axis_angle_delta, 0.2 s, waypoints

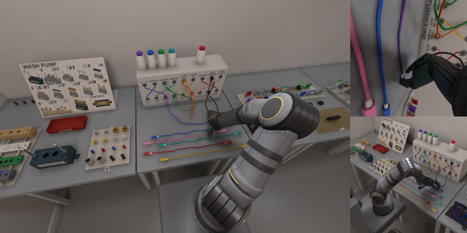R 486 -183 20, 18 -67 -72, 94 32 -7, 11, tips 13 23 105, 13 56 105, 6 37 63. Base. Head -10 51. Camera 14 145 675, 62 -11 -78, -17 -98 0

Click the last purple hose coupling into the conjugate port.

position: 0.0 -0.3 -0.9; rotation: -0.04 0.32 -0.95 0.9; gripper: 1.2; thumb: 0.0 0.1 0.0; index: 0.0 0.0 0.0; middle: 0.0 0.0 0.0
base: 0.0 0.0 0.0
